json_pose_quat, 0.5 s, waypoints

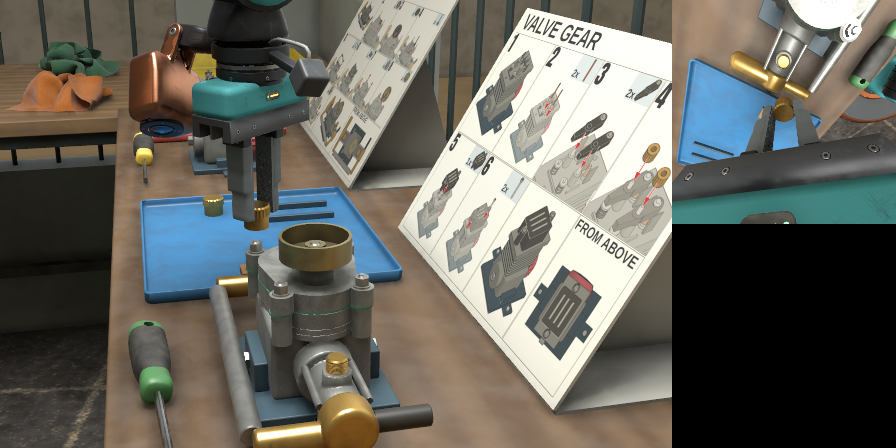R 473 169 110, 0 1 -100, -74 -68 0, 24. Camera 395 -604 373, 19 92 -35, 98 -20 0
{"arm": {"position": [0.473, 0.169, 0.110], "rotation": [0.002, -0.916, 0.402, 0.001], "gripper": 0.024}}

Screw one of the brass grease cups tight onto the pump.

{"arm": {"position": [0.497, 0.126, 0.104], "rotation": [-0.001, -1.000, -0.023, 0.002], "gripper": 0.000}}
